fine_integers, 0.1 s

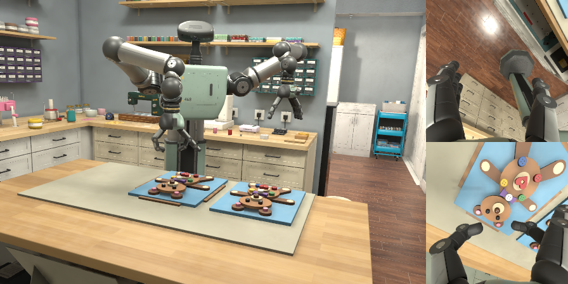R 570 -225 1026, 1 1 -100, -3 100 1, 46, tips 0 -33 129, 23 100 131, 0 31 131, -23 101 131. L 372 351 1134, 0 0 -100, 0 -100 0, 126, tips 0 76 145, 23 -74 147, 0 -74 147, -23 -74 147. Base. Camera 1846 -493 1324, -93 31 -19, 31 95 4
57014,-22461,102552,-477,31273,104,4595,0,-3271,12919,2303,10019,13139,0,3094,13058,-2303,10097,13069,37217,35058,113354,31410,5,-38,12610,0,7572,14487,2303,-7402,14656,0,-7402,14656,-2303,-7403,14656,0,0,0

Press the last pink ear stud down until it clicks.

52948,-22498,103677,-468,31363,122,4598,0,-3291,12932,2303,10223,12940,0,3123,13064,-2303,10278,12925,37240,35074,113329,31418,1,-35,12610,0,7573,14487,2303,-7402,14656,0,-7402,14656,-2303,-7402,14656,8,0,2
